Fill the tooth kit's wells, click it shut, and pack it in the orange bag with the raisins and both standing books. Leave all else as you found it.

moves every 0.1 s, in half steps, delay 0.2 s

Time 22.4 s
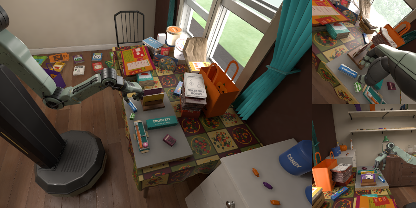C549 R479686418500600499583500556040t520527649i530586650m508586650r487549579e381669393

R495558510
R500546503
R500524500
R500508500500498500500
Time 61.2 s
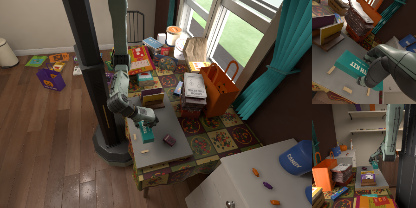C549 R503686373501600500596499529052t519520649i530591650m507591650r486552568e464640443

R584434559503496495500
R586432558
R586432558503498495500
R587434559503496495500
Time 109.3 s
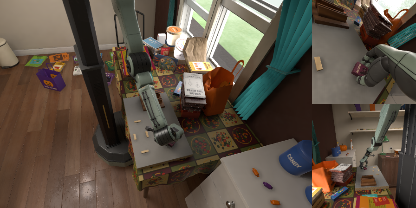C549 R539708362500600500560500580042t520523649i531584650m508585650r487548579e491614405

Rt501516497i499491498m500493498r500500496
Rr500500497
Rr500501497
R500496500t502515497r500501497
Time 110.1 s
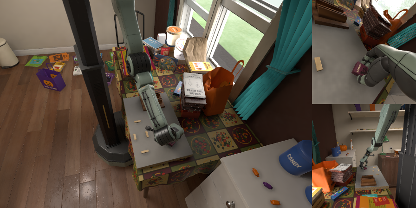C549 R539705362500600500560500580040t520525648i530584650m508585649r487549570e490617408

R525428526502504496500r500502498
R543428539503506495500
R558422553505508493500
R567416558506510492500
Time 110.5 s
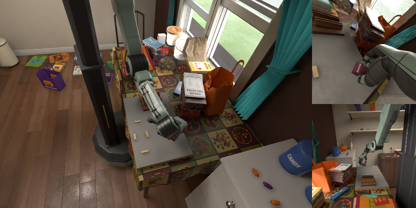C549 R543690366503600500562498579040t520525648i530584650m508585649r487551568e488624416

R568414562506510492500
R568412562505508490500
R568412562506508489500
R570412564508510491500
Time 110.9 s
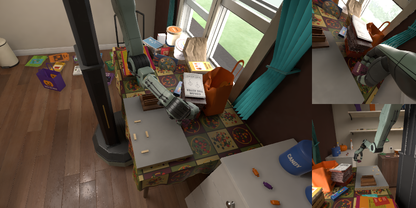C549 R556674377507600502566494575040t520525648i530584650m508584649r487552567e490627422

R570412564508510491500
R570414561505510490500
R570414561505510490500
R570412564506510489500
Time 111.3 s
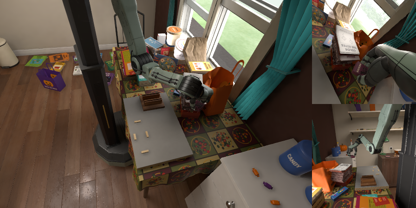C549 R571655391514599505571486569040t520525648i530584650m508584649r487552567e494628427

R568412562506510489500
R570416564505510490500
R571424571504514496500
R572434581503518500500
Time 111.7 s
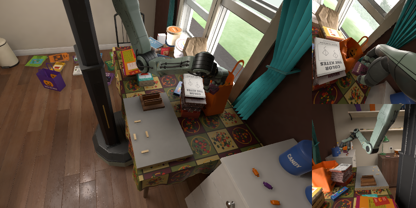C549 R587636405521597506575479563040t520525648i530584650m508584649r487552567e501627430

R575450591501524507500
R575466599501528513500
R570482603500532518500
R563494599500532521500
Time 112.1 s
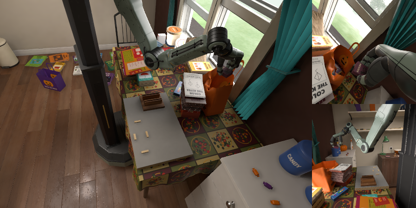C549 R605621425519598504585481549040t520525648i530584650m508584649r487552567e515623439

R548500575499526517500
R531500547498518510500
R513500521
R501500504500502500500
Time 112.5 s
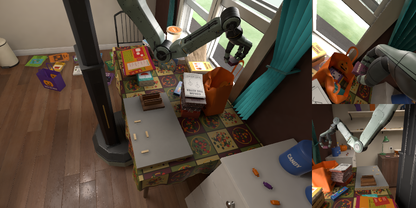C549 R616619442507600502595493532040t520525648i530584650m508584649r487552567e523620448

R499500499
hold
hold
R501518510500490503500
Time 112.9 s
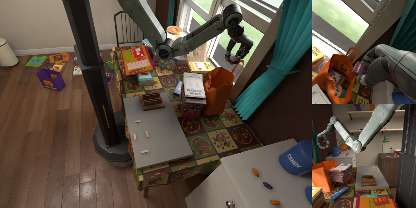C549 R617619445505600501596495528040t520525648i530584650m508584649r487552567e524619450

R502540520497480505500t500515497
R505568533495470510500
R509588543493460514500
R511600549492456515500
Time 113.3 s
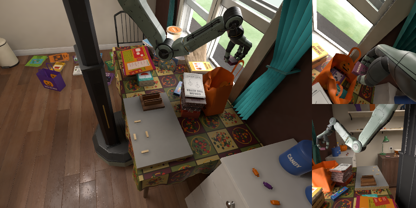C549 R618623447503600500594497535040t520525648i530584650m508584649r487552567e524619451

R510604547491458514500
R505608536492466512500
R502606520492478509500
R501604510493488507500
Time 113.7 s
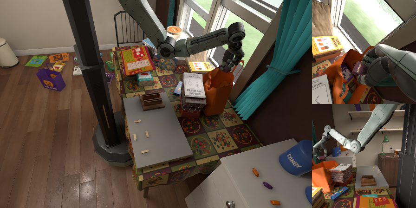C549 R619645457492599494578510562040t519525648i530584650m508585649r487552567e526618455

R500602503493492507500
R500598500494496505500
R503592500496498501500
R500588500
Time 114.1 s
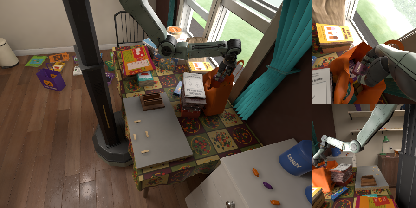C549 R619671459485598486568520571040t519525648i530584650m508585649r487552567e527618458

R499584499499500499500
R499582499
R501578499499502499500
R501566499
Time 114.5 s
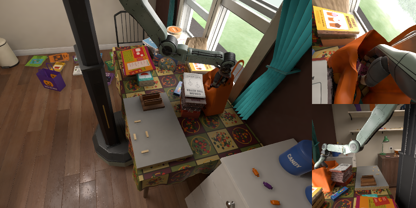C549 R619688459484597485567522571040t519525648i530584650m508585649r487552567e528618458

R501550499
R501534499
R501522499499500499500
R500512500
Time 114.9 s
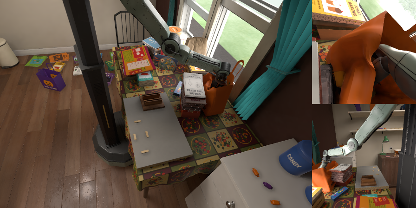C549 R619704459484597484567523571040t519525648i530584650m508585649r487552567e532614457

hold
R500500500
hold
hold
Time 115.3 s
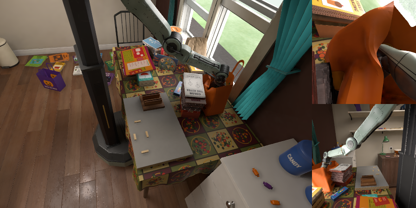C549 R620706459484597484567523571040t519525648i530584650m508585649r487552567e533613457

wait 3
Rt501515497
Rt501510499i500496499m500497499r500498503
Rt501500500i500504500m500504500r500498506
Rt500495500i500508500m500508500r500497509
Rt500494500i500508500m500507500r500497508
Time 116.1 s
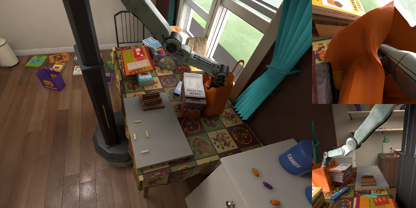C549 R620706459484597484567523571040t519525648i530584650m508585649r487551568e533613457

Rr500499506
hold
hold
hold
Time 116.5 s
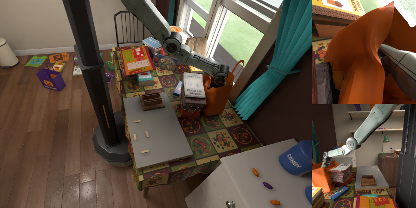C549 R620706459484597484567523571055t519520649i531593650m508593650r487548579e533613457

R501498501
hold
hold
R500498500
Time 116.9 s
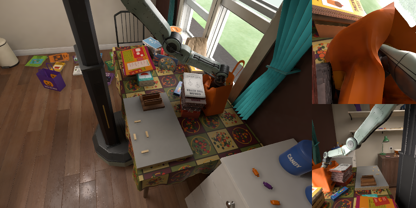C549 R620706459484597484567523571055t519519649i531593650m508593650r487548579e533613457

R500492500
R500488500
R500486500
R499484501
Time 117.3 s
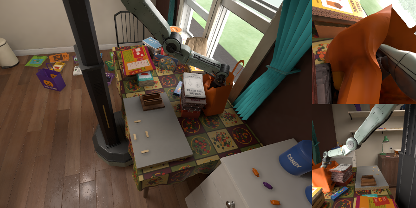C549 R620705459484597484567523571055t519519649i531593650m508593650r487548579e532613458

R497480500
R499478499
R499476499
R499480499
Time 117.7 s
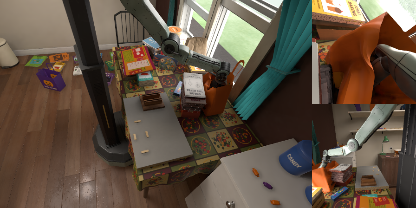C549 R620700459485597484567523571055t519519649i531593650m508593650r487548579e530616458

R499490499
hold
hold
hold
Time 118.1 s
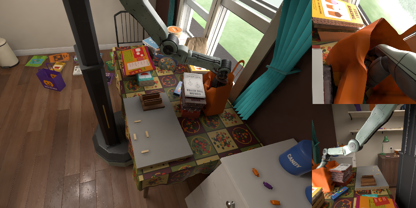C549 R619698459484597484567523571055t519519649i531593650m508593650r487548579e529617458

R500478500t500503500i500498500m500498500
R500456500t500506500i500494500m500495500
R500442500501500499500i500491500m500492500
R499436501t500504500i500495500m500495500
R499432501t500503500i500495500m500495500
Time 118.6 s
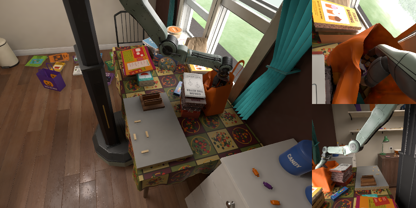C549 R620691459485597484567522571047t519523649i531589650m508590650r487548579e528618458

R501430501503502500500t500503500
R501422499504502499500t500504500i500498500
R499412499503502497500i500498500m500499500
R500402500506504495500t500501500i500501500
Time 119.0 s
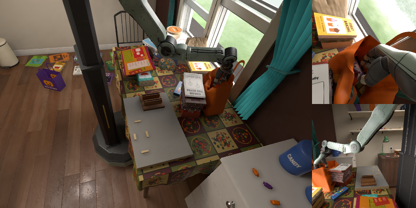C549 R620676459486598485568520570037t519527649i531583650m508583650r487548579e526619458

R499396499507506493500i500501500
R496390496509510492500i500501500
R495386494510512491500
R492382488510514491500
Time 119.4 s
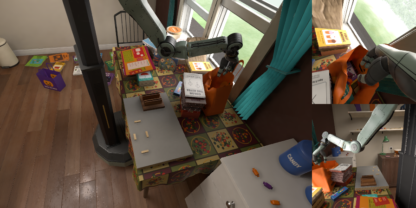C549 R619651459492599491573512568035t519529649i531583650m508583650r487548579e526619456

R487380482510518491500t500498500i500502500m500502500
R473386470512522489500t500495500i500505500m500506500
R460392458511526488500t500492500i500508500m500509500
R449404446508530491500t500490500i500510500m500510500
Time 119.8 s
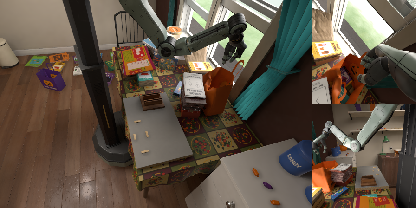C549 R616625455501600499582500558040t519527649i531585650m508585650r487548579e526618452

R448420444506530492500t500489500i500511500m500510500
R459444456505524493500t500491500i500509500m500509500
R473464470504516496500t500494500
R490482485
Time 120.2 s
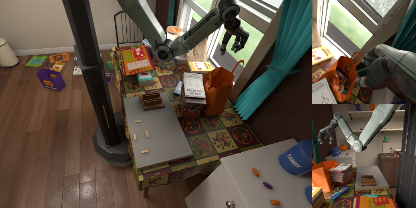C549 R606608444509600503591490539065t519514649i531598650m508598650r487548579e523619446

hold
R500500500
hold
hold
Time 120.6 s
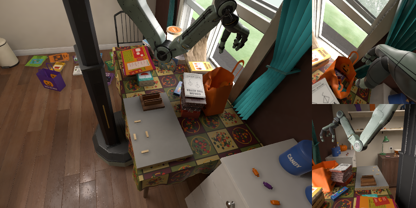C549 R605605442510599504593489536070t519512649i531600650m508601650r487548579e523618445

hold
hold
hold
hold
hold
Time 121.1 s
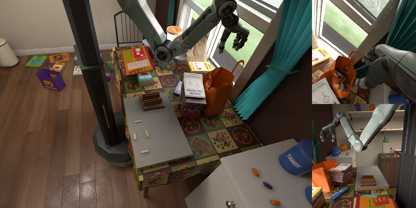C549 R605605442510599504593489536070t519512649i531600650m508601650r487548579e523618445

hold
hold
hold
hold
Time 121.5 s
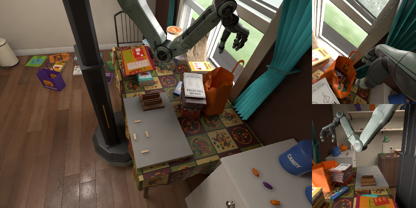C549 R605605442510599504593489536070t519512649i531600650m508601650r487548579e523618445

hold
hold
hold
hold
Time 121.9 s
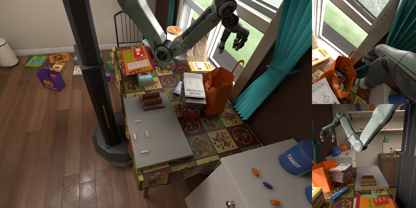C549 R605605442510599504593489536070t519512649i531600650m508601650r487548579e523618445

done
